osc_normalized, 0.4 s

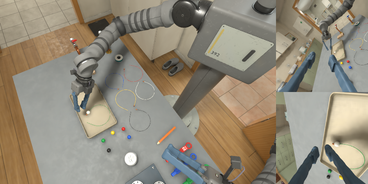R 569 -500 94, 55 1 -83, -83 12 -55, 18. L 565 -44 302, -9 -99 -14, -52 16 -84, 40. Camera 664 -120 815, -40 -22 -89, -52 86 3

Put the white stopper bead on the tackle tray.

[-0.156, -0.001, 0.392, 0.000, 0.000, 0.000, 0.12, 0.000, 0.000, 0.000, 0.000, 0.000, 0.000, 0.36]
